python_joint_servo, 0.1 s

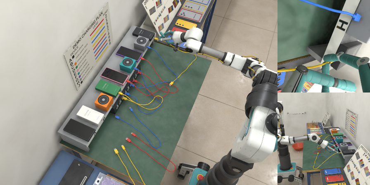R joints 4 50 -1 93 35 -43 23, 662 -613 114, 79 -14 -59, 57 -17 80, 34, tips 0 53 154, 7 2 197, -5 8 198. Torso joints 434. Base. Camera 223 572 1385, 25 -49 -83, -90 -44 -1
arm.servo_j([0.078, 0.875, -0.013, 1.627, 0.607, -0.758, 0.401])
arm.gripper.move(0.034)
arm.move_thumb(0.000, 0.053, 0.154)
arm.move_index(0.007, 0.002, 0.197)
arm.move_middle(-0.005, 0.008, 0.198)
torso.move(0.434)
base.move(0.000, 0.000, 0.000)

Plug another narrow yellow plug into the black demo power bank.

arm.servo_j([0.087, 0.848, -0.004, 1.629, 0.559, -0.775, 0.440])
arm.gripper.move(0.019)
arm.move_index(0.000, 0.003, 0.195)
arm.move_middle(0.001, 0.004, 0.195)
